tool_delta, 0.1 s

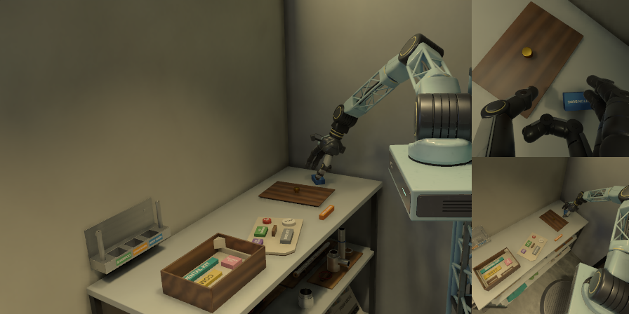R 314 760 2047, -45 90 1, -2 -2 100, 89, tips 0 -35 176, 30 76 178, 0 77 178, -30 -25 119. Camera 838, -2 31 95, 100 6 0

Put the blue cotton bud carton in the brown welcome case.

R482542498503498493501t500500500i500500500m500499500r500500501
